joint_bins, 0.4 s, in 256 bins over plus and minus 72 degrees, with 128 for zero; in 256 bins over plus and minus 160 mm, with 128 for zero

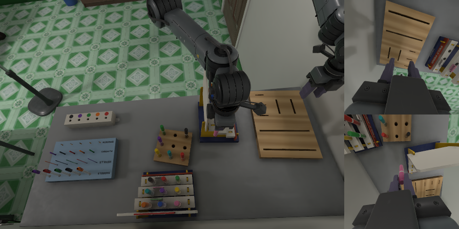R joints -3 3 -29 99 23 -96 99, 373 -99 287, -2 1 -100, -100 6 2, 15. L joints -29 0 -1 114 10 -85 -9, 260 250 253, 0 0 -100, 0 -100 0, 39. Torso joints 754. Base. Camera 617 -210 838, -47 -7 -88, 3 99 -10

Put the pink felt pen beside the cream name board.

116 140 113 143 134 132 139 1 128 128 128 128 128 128 128 106 128 128 128 128
